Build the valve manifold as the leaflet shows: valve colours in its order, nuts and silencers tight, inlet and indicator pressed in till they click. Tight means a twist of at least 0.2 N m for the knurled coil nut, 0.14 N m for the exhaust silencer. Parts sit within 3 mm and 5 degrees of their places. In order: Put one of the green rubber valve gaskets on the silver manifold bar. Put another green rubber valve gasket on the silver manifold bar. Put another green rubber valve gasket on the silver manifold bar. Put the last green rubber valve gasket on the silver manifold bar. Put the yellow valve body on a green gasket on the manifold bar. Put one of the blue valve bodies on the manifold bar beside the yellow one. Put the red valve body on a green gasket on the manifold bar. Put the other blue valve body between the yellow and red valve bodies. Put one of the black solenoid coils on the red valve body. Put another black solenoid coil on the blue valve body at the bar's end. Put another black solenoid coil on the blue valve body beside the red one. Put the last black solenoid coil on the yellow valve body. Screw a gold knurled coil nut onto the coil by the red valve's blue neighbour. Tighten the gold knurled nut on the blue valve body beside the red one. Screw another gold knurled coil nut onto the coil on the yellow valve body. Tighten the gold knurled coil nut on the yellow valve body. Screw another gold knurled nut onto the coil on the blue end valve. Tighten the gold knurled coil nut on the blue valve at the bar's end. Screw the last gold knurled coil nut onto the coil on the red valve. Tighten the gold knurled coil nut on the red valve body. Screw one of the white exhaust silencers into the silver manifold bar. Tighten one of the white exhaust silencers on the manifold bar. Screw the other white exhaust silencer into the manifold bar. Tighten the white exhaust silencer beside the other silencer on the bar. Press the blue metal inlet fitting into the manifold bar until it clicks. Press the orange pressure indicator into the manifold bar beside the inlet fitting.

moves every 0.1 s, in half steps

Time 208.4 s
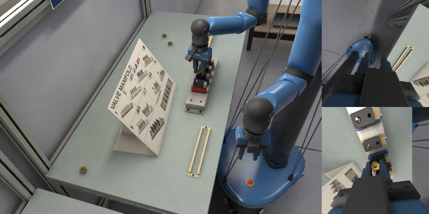C547 R524714494500600500590500457030e590671536 L553707374500600500401500512036e604671431

hold
hold
R500496500
R500482500
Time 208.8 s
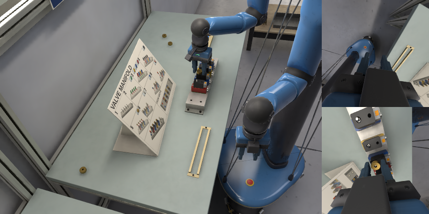C547 R524714494500600500590500457032e590671536 L553707374500600500401500512036e604671431

R498468506500496500500
R492462525500480500500
R484466547500462500510
R475480570500442500500
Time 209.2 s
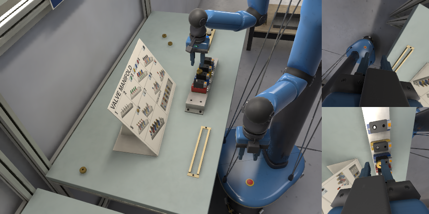C547 R522706501500600500597500477032e590671535 L553707374500600500401500512036e604671431

R468494588500428500500
R466506597500424500500
R465512598502420501500
R465518598502420501500
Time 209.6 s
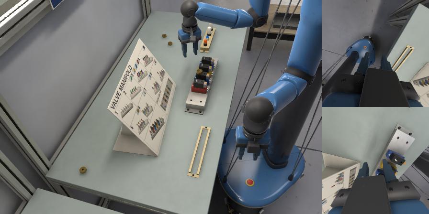C547 R515707519500600499596500528042e591671533 L553707374500600500401500512036e604671431

R466522597503420500500
R465524598503420500500
R464526600502420501500
R464528603502418501500
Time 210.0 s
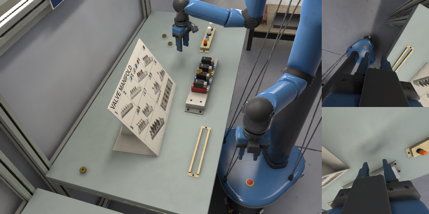C547 R507712541500600499563501578042e585671532 L553707374500600500401500512036e604671431

R466530604502416501500
R464530606503416500500
R463532604503416500500
R463536604502416501500
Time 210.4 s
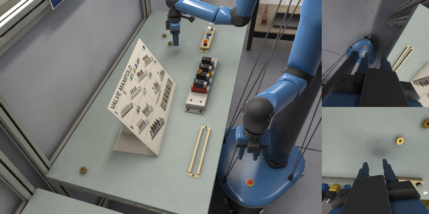C547 R500719564500600499504501600042e573671536 L553707374500600500401500512036e604671431

R464540600502418501500
R467540592502426501500
R474538575502440501500
R481534554503456500500
